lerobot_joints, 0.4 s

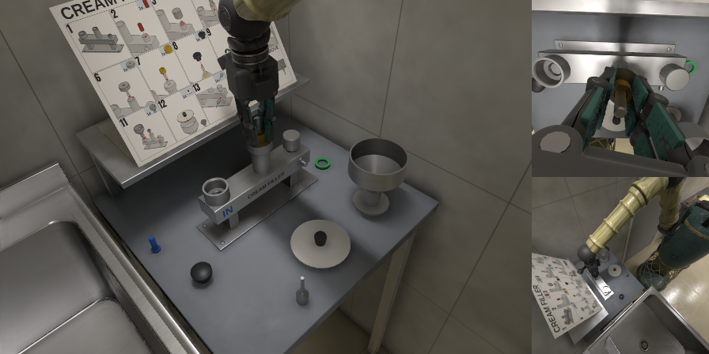R joints 147 4 -10 92 2 -55 10, 790 -349 204, 0 0 -100, -37 -93 0, 22. Torso joints 540. Camera 341 87 666, 51 -51 -69, -75 -66 -7
{"j1.pos": 146.7, "j2.pos": 4.3, "j3.pos": -9.7, "j4.pos": 91.6, "j5.pos": 2.3, "j6.pos": -55.1, "j7.pos": 9.6, "grip.pos": 20, "t1.pos": 540.4}

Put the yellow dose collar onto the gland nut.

{"j1.pos": 146.6, "j2.pos": 4.4, "j3.pos": -9.6, "j4.pos": 91.8, "j5.pos": 2.4, "j6.pos": -54.7, "j7.pos": 9.6, "grip.pos": 15, "t1.pos": 540.3}
